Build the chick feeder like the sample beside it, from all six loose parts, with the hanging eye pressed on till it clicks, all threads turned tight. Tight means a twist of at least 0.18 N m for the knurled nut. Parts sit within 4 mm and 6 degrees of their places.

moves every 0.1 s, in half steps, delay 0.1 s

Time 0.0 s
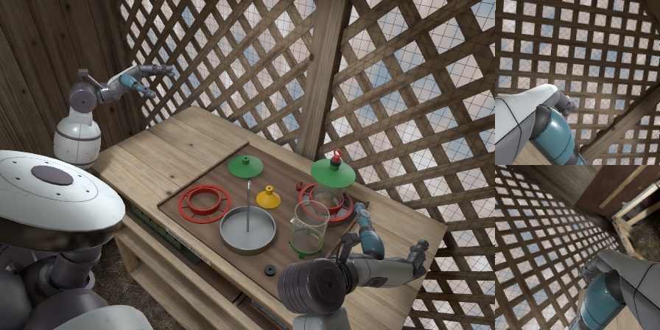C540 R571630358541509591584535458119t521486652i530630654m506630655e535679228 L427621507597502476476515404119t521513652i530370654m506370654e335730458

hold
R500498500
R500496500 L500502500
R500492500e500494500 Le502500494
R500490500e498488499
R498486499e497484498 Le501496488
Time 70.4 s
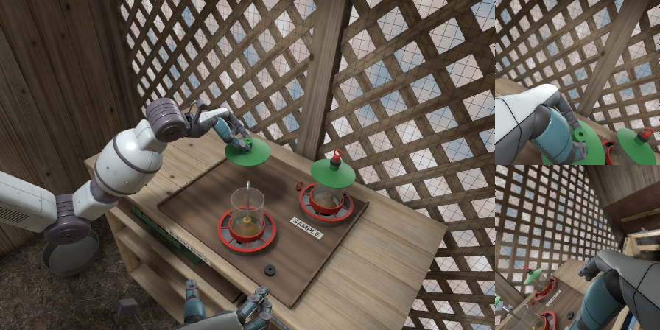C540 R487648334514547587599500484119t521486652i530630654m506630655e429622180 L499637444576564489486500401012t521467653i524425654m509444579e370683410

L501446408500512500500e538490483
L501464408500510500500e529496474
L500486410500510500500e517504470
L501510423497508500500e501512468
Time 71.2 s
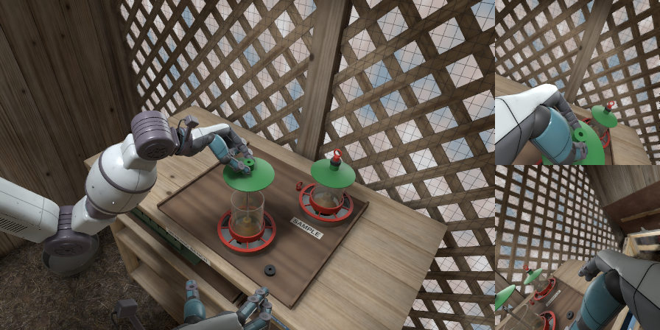C540 R487648334514547587599500484119t521486652i530630654m506630655e429622180 L499633414574565481476500403012t521467653i524425654m509444579e375685400

hold
hold
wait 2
L500500503497500500500
L500502503
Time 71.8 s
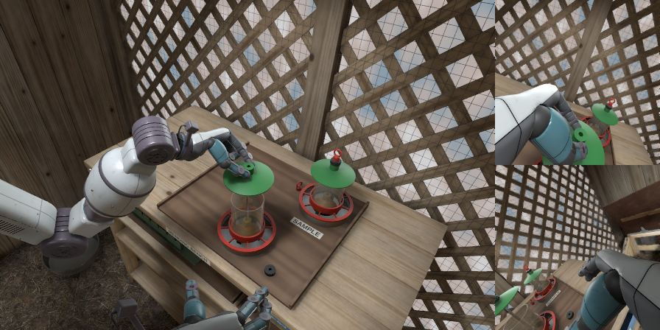C540 R487648334514547587599500484119t521486652i530630654m506630655e429622180 L499635414574564481476500403012t521467653i524425654m509444579e372686399

L502506501497500500500
L500510500
L500512500
L500512500
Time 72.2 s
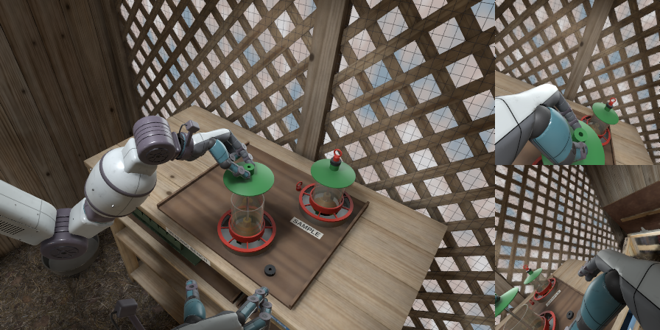C540 R487648334514547587599500484119t521486652i530630654m506630655e429622180 L499636415574564480476498403012t521467653i524425654m509444579e372686399

L500512500t503482496i502517495
L498512499
L498514499
L500512500
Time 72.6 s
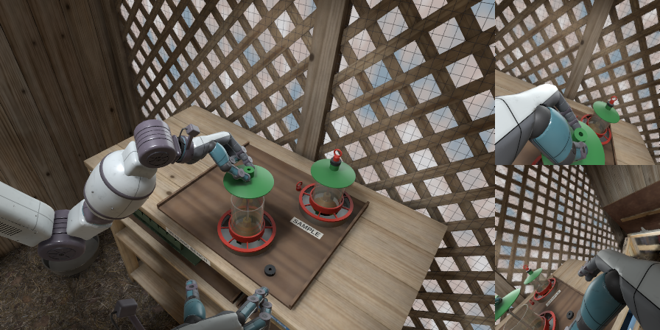C540 R487648334514547587599500484119t521486652i530630654m506630655e429622180 L499639415574564480476498403012t522467653i524424655m509444579e370687398

L500512500
L500510500
L500512500e491502506
L500512500
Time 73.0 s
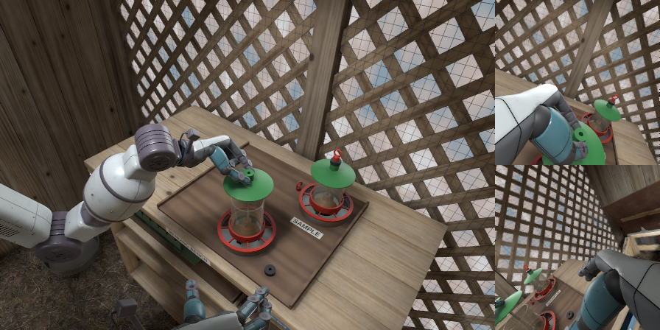C540 R487648334514547587599500484119t521486652i530630654m506630655e429622180 L499642414574564480476498403012t522467653i524424655m509444578e368688398

L500512500
L498510499
L498512499
L500512500
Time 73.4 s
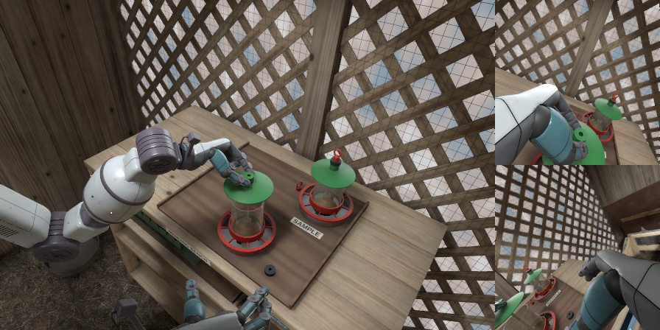C540 R487648334514547587599500484119t521486652i530630654m506630655e429622180 L499644414574564480476498403012t522467653i524424655m509444578e366689398

L500512500
L500510500
L500512500
L500512500
